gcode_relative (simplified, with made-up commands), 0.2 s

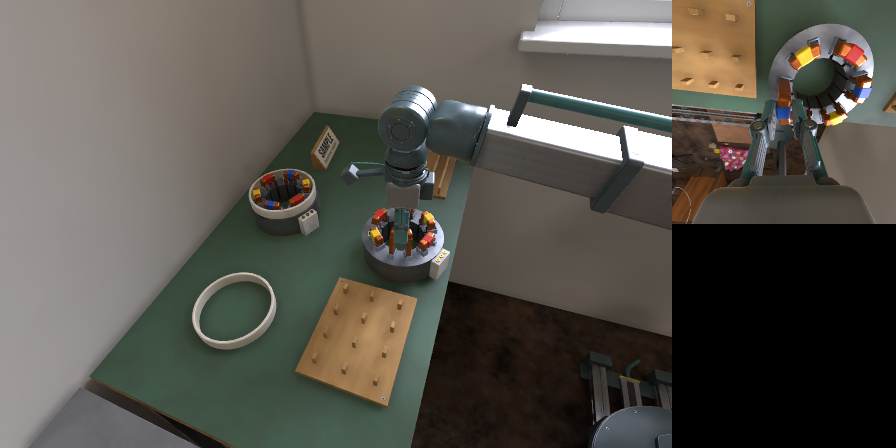R 769 -27 129, 0 0 -100, 17 -98 0, 19. Base. Camera 664 434 620, 33 -63 -70, -92 -38 -9

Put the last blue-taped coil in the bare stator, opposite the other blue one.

G91 G1 X0.3 Y0.0 Z-15.6 A0.0 B0.0 C0.0 S13.2
